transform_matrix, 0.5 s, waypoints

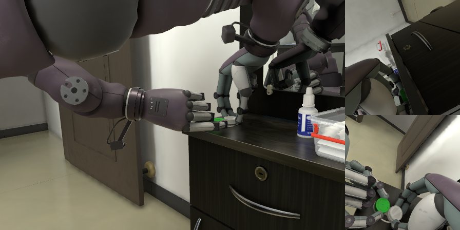R 698 -431 640, 0 3 -100, 58 81 3, 19, tips 15 26 139, 23 63 140, 7 57 140, -9 37 58, -23 36 52. L 667 -397 634, 90 -38 -21, 39 92 0, 6, tips 13 -33 137, 14 -71 137, 7 -38 65, -9 -36 58, -23 -36 52. Camera 92 -680 789, 81 54 -21, 55 -84 -4
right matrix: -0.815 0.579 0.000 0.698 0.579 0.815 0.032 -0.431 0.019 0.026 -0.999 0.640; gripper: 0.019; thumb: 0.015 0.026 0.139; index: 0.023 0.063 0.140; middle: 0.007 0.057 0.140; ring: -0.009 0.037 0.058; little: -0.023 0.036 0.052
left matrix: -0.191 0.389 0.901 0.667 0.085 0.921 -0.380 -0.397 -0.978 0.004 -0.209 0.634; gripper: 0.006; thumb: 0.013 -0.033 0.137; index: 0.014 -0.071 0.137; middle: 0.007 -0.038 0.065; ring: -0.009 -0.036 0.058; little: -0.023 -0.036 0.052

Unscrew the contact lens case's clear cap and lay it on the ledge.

right matrix: -0.795 0.607 0.001 0.697 0.607 0.794 0.035 -0.432 0.021 0.029 -0.999 0.640; gripper: 0.005; thumb: 0.024 0.060 0.126; index: 0.020 0.038 0.130; middle: 0.005 0.044 0.133; little: -0.024 0.036 0.052
left matrix: -0.193 0.351 0.916 0.669 0.076 0.936 -0.343 -0.394 -0.978 0.003 -0.207 0.635; gripper: 0.000; thumb: 0.018 -0.071 0.117; index: 0.024 -0.009 0.102; ring: -0.009 -0.037 0.058
